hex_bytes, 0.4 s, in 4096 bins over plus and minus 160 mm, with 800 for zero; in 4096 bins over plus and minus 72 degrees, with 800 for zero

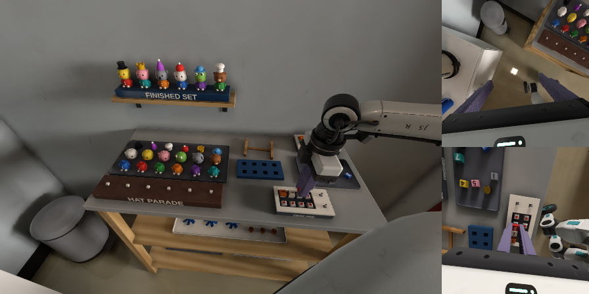R 238 459 324, 0 100 0, -8 0 -100, 17. L -475 206 156, 0 100 0, 88 0 48, 128. Base. Head -29 42. Camera 517, 0 67 74, 100 0 0

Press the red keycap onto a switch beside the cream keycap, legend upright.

7F980182B80080280AFF4800800800800800800000800800800800800
